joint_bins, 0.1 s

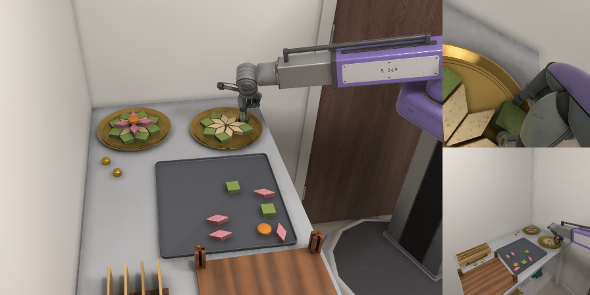R joints 41 77 140 -32 -79 98, 458 -473 844, 6 7 -100, -66 -74 -10, 21, tips 15 18 122, 15 75 123, 7 33 72, -7 29 66, -17 31 57. Torso joints 696. Camera 1209 662 1753, -40 -68 -61, -87 49 2

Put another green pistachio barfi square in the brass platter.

133 130 128 141 128 121 58 128 130 128 128 128 128 128 128 128 128 128 128 128 130 129 128
